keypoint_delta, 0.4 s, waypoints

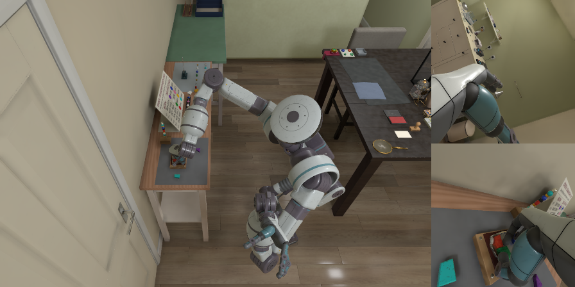R -236 1401 1078, 9 99 14, -67 -4 74, 9, tips 24 37 133, 27 77 136, 9 56 78. L 165 1015 344, -59 -17 -79, -78 -11 61, 119, tips 21 13 152, 30 -130 154, 6 -130 154. Base. Camera 1434, 0 76 65, 100 1 0

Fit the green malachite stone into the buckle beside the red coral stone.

R500500500498500503504500496t500501500i500499500m500500500 L500500500 B500500500
